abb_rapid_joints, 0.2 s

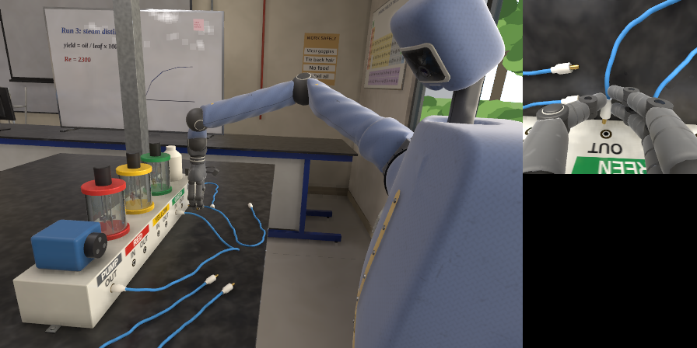R joints 119 43 -131 89 -70 20 26, 840 -427 956, 1 0 -100, -28 96 0, 2, tips 0 -16 175, 15 6 176, -15 12 178. Torso joints 649. Base. Camera 193 603 1446, 32 -90 -28, -94 -35 4
MoveAbsJ [118.7,43.5,-131.1,89.4,-69.6,19.9,26.1], vmax, fine, tool0;
g_MoveTo 2.4;
Set_thumb [0.0,-16.2,175.0];
Set_index [15.2,5.6,175.8];
Set_middle [-15.2,11.9,177.6];
Set_torso [649.2];
Set_base [0.0,0.0,0.0];

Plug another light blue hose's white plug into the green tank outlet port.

MoveAbsJ [118.6,43.2,-131.2,88.8,-68.7,20.1,22.0], vmax, fine, tool0;
g_MoveTo 0.0;
Set_thumb [0.0,12.4,160.1];
Set_index [15.2,-13.4,165.6];
Set_middle [-15.2,-12.7,165.8];
